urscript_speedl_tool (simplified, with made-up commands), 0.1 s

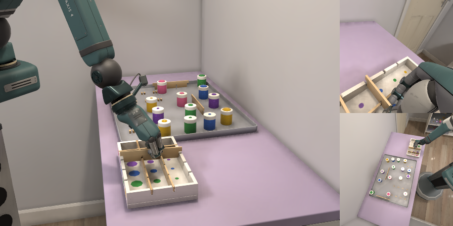R -46 447 856, 19 94 28, 54 14 -83, 0, tips 15 29 126, 20 46 120, 5 41 112. Base. Camera 504, -1 37 93, 100 2 0

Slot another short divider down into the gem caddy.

speedl(in_tool([-0.011, 0.004, 0.032, 0.00, 0.00, 0.00]), a=5)
rq_move(254)
set_thumb([0.000, 0.000, 0.000])
set_index([0.000, 0.000, 0.000])
set_middle([0.000, 0.000, 0.000])
set_base([0.000, 0.000, 0.00])
